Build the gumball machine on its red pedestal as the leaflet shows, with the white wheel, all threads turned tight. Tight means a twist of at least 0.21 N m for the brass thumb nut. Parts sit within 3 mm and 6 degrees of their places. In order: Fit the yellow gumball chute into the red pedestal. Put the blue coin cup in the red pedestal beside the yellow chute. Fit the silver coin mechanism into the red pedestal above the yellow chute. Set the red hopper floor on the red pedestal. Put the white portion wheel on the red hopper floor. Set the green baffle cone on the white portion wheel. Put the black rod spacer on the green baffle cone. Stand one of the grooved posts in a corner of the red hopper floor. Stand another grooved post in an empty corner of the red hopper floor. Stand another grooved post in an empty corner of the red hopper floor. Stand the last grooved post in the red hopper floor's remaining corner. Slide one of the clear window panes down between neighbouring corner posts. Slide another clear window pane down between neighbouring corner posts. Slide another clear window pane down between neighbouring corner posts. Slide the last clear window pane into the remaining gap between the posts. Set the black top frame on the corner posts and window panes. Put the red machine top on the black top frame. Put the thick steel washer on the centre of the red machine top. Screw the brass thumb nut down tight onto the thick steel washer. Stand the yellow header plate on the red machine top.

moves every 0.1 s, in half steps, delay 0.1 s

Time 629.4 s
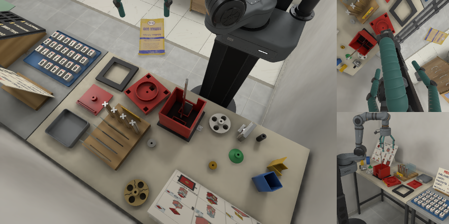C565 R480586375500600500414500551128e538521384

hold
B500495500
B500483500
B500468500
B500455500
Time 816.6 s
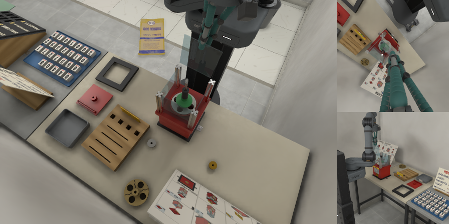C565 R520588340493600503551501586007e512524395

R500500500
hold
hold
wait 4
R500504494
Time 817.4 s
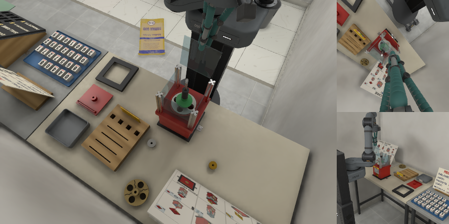C565 R520588340493600503551501586007e512524395

R501510490501500498500
R500510492
R499506498500500500500
R499506502
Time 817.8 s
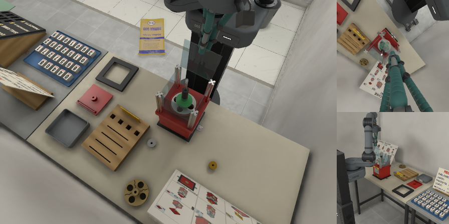C565 R520590339494600504551500586007e512524393

R501506502
hold
hold
hold
R501502498
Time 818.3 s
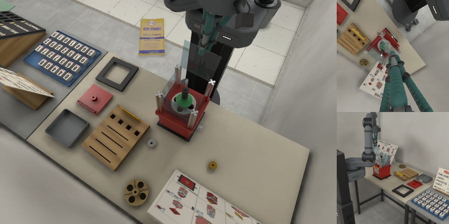C565 R520590339494600504551500586007e512524394

R503502497
R502502501
R498502501499500498500
R495502505496500493500
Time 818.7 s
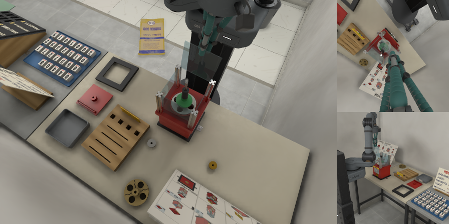C565 R521591339495600503551500586007e512524394

R493502504496500493500
R495502503
hold
hold
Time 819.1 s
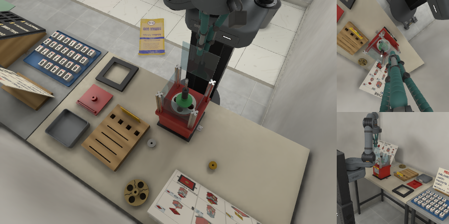C565 R519591339498600501551500586007e511524396

hold
R497518503499500498500
R497538503
R497556503
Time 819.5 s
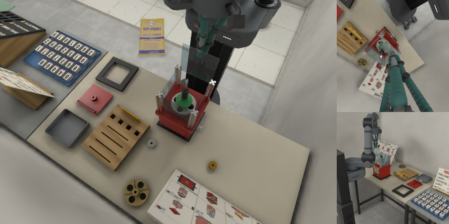C565 R519596340499600501551500586007e510524397

R500570500e503514505
R500578500
R499576502
R500564500
